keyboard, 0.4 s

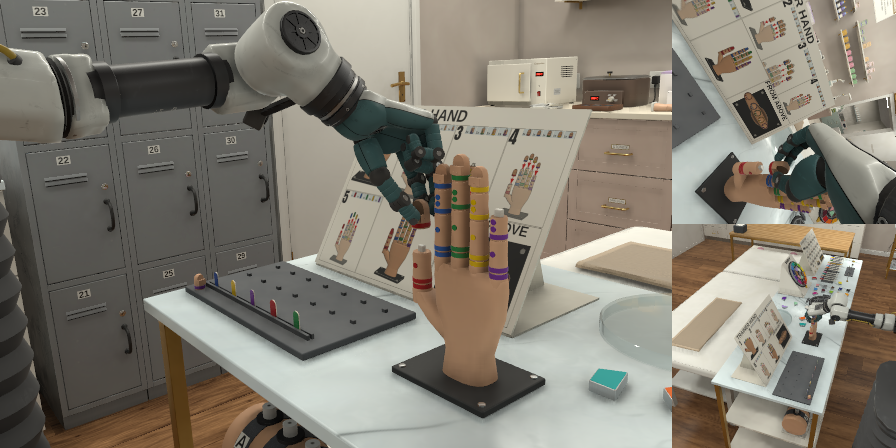R 83 153 667, 36 89 -27, 70 -6 71, 11, tips 15 34 124, 24 61 125, 6 60 125, -10 43 56, -22 42 51. Base. Camera 331, -1 24 97, 100 5 0

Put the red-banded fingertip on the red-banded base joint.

> f7 i1 x11
